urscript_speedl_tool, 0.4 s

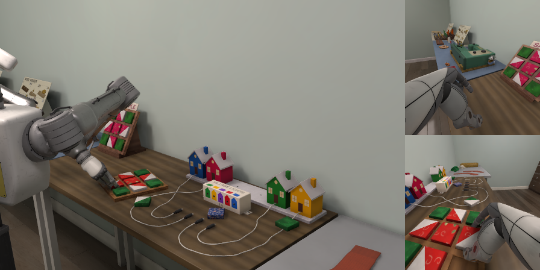R -393 712 1721, 51 81 28, 44 3 -90, 33, tips 13 17 134, 17 84 135, 7 48 68, -11 46 60. L -706 604 1947, 54 79 30, 52 -3 -85, 38, tips 13 -14 134, 16 -88 135, 7 -47 80, -11 -43 71. Base. Camera 745, -1 29 96, 100 5 0

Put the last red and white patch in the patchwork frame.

speedl(in_tool([0.002, -0.005, -0.001, 0.00, 0.00, 0.00]), a=5) # right
rq_move(169) # right
set_thumb([-0.003, -0.040, 0.005]) # right
set_index([-0.003, 0.039, 0.005]) # right
set_middle([0.000, 0.000, 0.000]) # right
set_ring([0.000, 0.000, 0.000]) # right
speedl(in_tool([0.000, 0.000, 0.000, 0.00, 0.00, 0.00]), a=5) # left
rq_move(162) # left
set_thumb([0.000, 0.000, 0.000]) # left
set_index([0.000, 0.000, 0.000]) # left
set_middle([0.000, 0.000, 0.000]) # left
set_ring([0.000, 0.000, 0.000]) # left
set_base([0.000, 0.000, 0.000])
